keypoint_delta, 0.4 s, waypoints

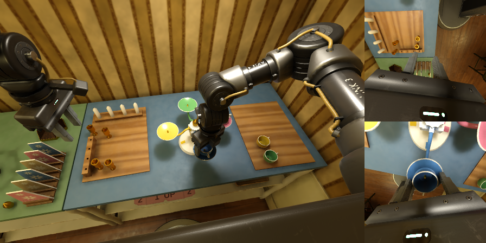R 90 593 314, 0 100 0, 81 0 58, 70. L -288 366 245, 0 100 0, -8 0 -100, 38. Base. Camera 1529, 0 80 60, 100 0 0

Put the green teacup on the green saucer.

R540460500488500509512500491 L500501499500499503500499502 B500500500
